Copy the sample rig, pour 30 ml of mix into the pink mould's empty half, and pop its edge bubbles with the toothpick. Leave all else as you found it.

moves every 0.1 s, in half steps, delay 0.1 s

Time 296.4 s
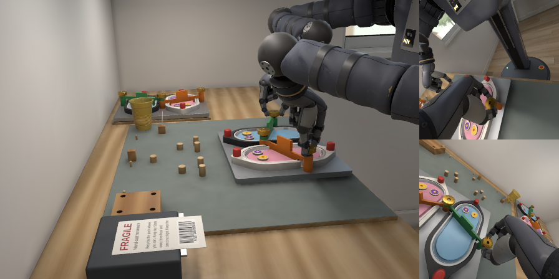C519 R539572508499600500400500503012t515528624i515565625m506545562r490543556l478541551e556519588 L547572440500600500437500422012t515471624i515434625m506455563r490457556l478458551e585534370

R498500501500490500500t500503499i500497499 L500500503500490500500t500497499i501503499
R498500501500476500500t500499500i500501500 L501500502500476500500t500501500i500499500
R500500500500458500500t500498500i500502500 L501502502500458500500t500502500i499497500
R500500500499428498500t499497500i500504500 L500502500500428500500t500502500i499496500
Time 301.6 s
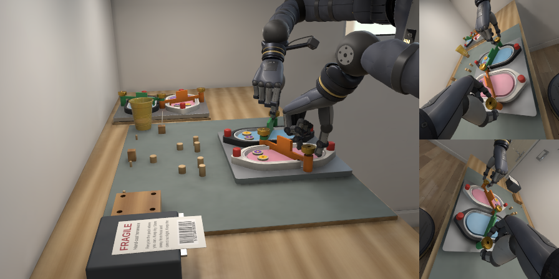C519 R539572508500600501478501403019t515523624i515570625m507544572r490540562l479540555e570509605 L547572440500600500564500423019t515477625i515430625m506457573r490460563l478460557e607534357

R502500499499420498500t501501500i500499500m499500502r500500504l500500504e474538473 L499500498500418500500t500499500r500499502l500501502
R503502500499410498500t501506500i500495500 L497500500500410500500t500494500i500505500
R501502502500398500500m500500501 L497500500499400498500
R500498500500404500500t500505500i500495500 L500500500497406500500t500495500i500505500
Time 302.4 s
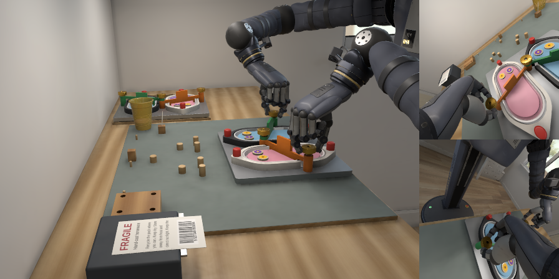C519 R539572508500600500572499431012t515527624i516565625m506543573r490540565l479539559e557517589 L547572440499600501599501516012t515473624i516435625m506457573r490460565l479461559e598555374

R501500502501592502500t500505499i500497500m500500497r500500497l501500497 L500500500499594498500i502511497m500500497r500500497l501500497
R500500500500600500500t501505499i500496499m500500497r500500497 L500500500500600500500t500487497i502511497m500500497r500500497l501499497
R500500500499592498500t502506499i501494499m500500497r500500497l500500498e544484544 L500500500500592500500m500500497
R500500500500584500500t503509498i501492498m500500497r500500497l500500498 L500500500502586499500m500500497r500500497l500500498e517448467
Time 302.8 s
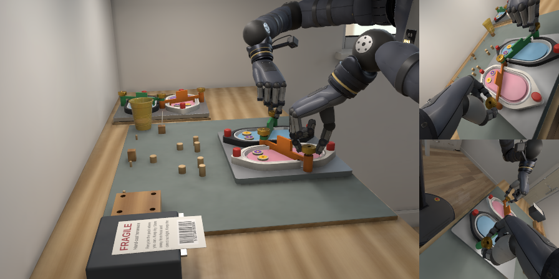C519 R539572508500600501516501401012t514527624i515565625m506544569r490540562l479539556e565515600 L547572440500600499589500454011t516471624i516435625m506456569r491460561l479460555e606545363

R500500500500580500500t503508498i501494498m500500497r500500497l500500498 L500500500502584499500m500500497l500500498e498440473
R503500500500578500500t502506499i500495499m500500497l500501498 L500500500503580500500m500500497r499499497l500500498e486448483
R503500500500578500500t502507498r499501498e510516505 L500500500502576499500
R500500500500580500500t503509498i501493498m500501498l500501499 L500500500502578499500m500499497l500499498
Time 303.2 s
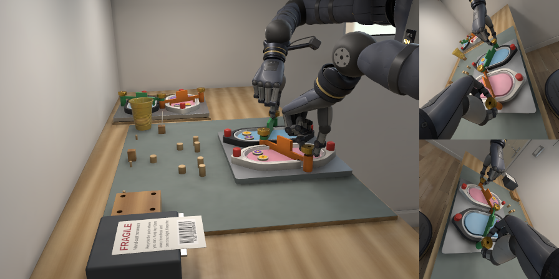C519 R539572508500600501459501409012t514528624i515566625m506544565r491540559l479540553e571512605 L547572440500600500547500412011t516472624i515435625m506456565r490459558l479460553e607534357

R500502500500584500500t503510498i501491498m500501498l500501499 L500500500500582500500
R499500498500588500500t503511497i502489497r500501499l500501499 L500500500500588500500r500499499l500499499
R499500498500600500500i502488497l500501499e446528444 L500500500500600500500
R499500498500602500500t503512497r500501499 L500500500500600500500
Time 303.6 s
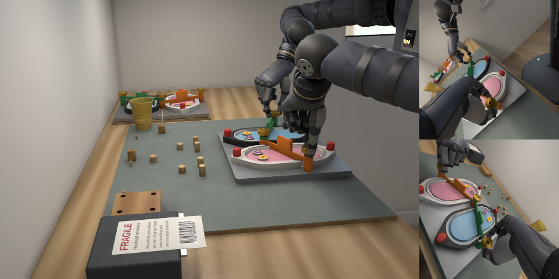C519 R539572508501600500413500451012t514528624i515566625m506545563r490541557l478541552e569518603 L547572440500600500486500401012t516472624i515435625m506455563r490458557l478459551e598535362

R499500498501584502500r500501499 L500500500500582500500r500499499l500499500
R500500500503556500500 L501500502500556500500
R500498500503528500500 L501500502500528500500
hold
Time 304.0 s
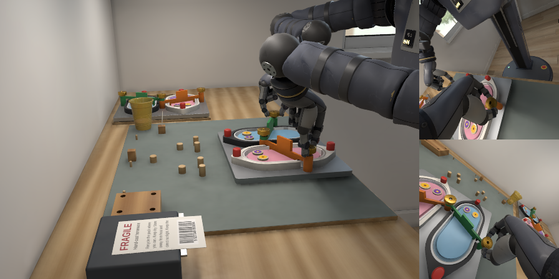C519 R539572508500600499400500501012t514528624i516565625m506545563r490542556l478542551e558524590 L547572440500600501438500421012t516472624i515435625m506455563r490457556l478458551e586536371

hold
R500500500502496499500t504511497i501491497r500501499 L501500502498496501500t499489497i501509498
R500500500502490499500t501504499i500496499 L500500500498490501500t500495499i501504499
R500500500502476499500t500499500i500501500r500499500 L500500500500474500500t500501500i500499500
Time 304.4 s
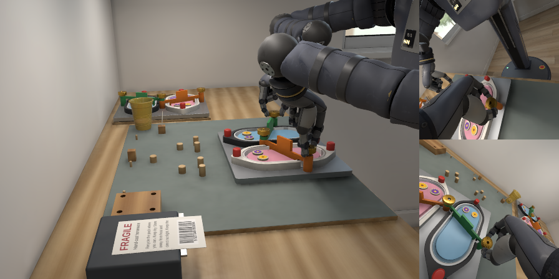C519 R539572508500600500400500501012t514528624i516565625m506545563r490543556l478542551e558524589 L547572440500600500438500421012t516472624i515435625m506455563r490457556l478458551e585536371

R500500500500458500500t499498500i500502500r500499500 L501500502500456500500t500502500i500498500
R500500500500428500500t500497500i501503500e547472560 L502500499498428501500t501503500i500497500
R501500502502404499500 L502500499498404501500t501502500i500497500
R501500502500402500500e551454559 L503500500500402500500
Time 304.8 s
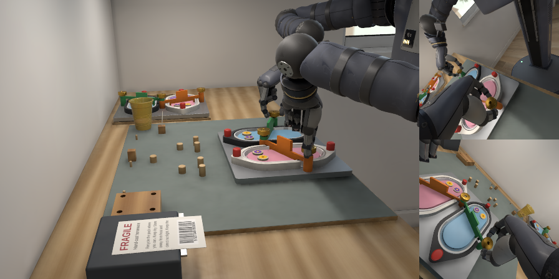C519 R539572508500600501408500461017t514525624i516568625m506545563r490542556l478542551e563521597 L547572440500600499476499403017t516475625i516432625m506455563r490457556l478458551e592536366

R501500502497410500500t500499500i500501500m500500501r500500501l500500501 L500498500501410502500t500502500m500500501r500500501
R498500501499418498500i499501500m500499505r500498503l501498503 L499500498501418502500t499501500m500501505r500502503l500500503
R498500501500422500500i499501500m500500506r500499506l501497503 L500500500502422499500m500500506r500502506l501502505
R498498501498424501500m500500506r500499504l501498506 L501500502502424499500m500500506r500501504l501502506e527518495
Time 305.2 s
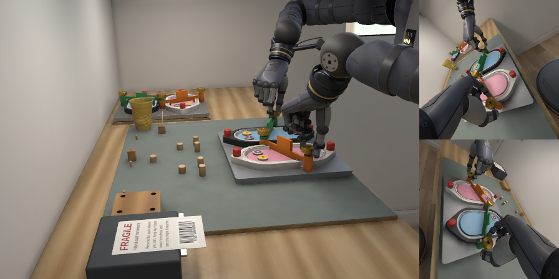C519 R539572508500600501451501413018t514524624i516569625m506544566r490540558l478540553e571513605 L547572440500600499540500408018t516477625i515431625m506456566r490459558l478458553e604534358

R498498501497424500500t501500500m500500506 L500500500500424500500m500500506r500500502e522552513
R499500498499422498500m500500502r500501504 L498500501500422500500i499499500m500500502r500500502e509566526
R500500497500418500500t501501500m500500503r500500504l500500502 L497500500500418500500t499499500m500500504r500501505l500501503
R502500499500408500500t500505500i499496500r500500504 L499502498498408501500t500494500i500504500l500501502
